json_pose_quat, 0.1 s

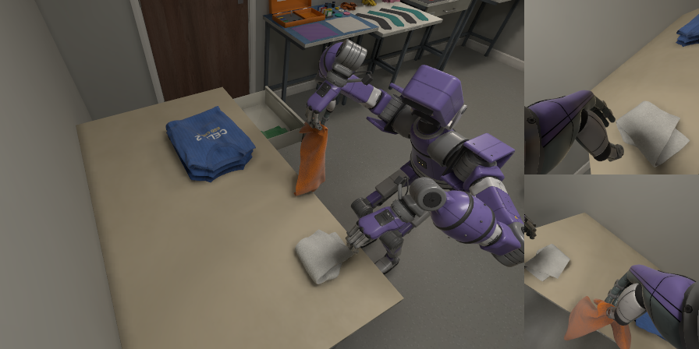R 533 -124 1100, -16 0 -99, 99 1 -16, 3, tips 12 41 123, 22 57 125, 5 61 126, -12 54 122. L 618 216 947, 14 -3 -99, -98 17 -14, 43, tips 15 -18 124, 21 -76 126, 4 -76 126, -13 -76 122. Base. Camera 1089 473 1697, -34 -60 -73, -88 48 2
{"right": {"position": [0.533, -0.124, 1.100], "rotation": [0.056, -0.701, -0.709, 0.058], "gripper": 0.003, "thumb": [0.012, 0.041, 0.123], "index": [0.022, 0.057, 0.125], "middle": [0.005, 0.061, 0.126], "ring": [-0.012, 0.054, 0.122]}, "left": {"position": [0.618, 0.216, 0.947], "rotation": [0.046, -0.643, 0.762, -0.055], "gripper": 0.043, "thumb": [0.015, -0.018, 0.124], "index": [0.021, -0.076, 0.126], "middle": [0.004, -0.076, 0.126], "ring": [-0.013, -0.076, 0.122]}, "base": [0.000, 0.000, 0.000]}

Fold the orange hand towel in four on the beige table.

{"right": {"position": [0.514, -0.124, 1.088], "rotation": [0.070, -0.703, -0.704, 0.071], "gripper": 0.000, "thumb": [0.017, 0.057, 0.117], "index": [0.021, 0.046, 0.120], "middle": [0.005, 0.053, 0.122]}, "left": {"ring": [-0.013, -0.075, 0.122]}}
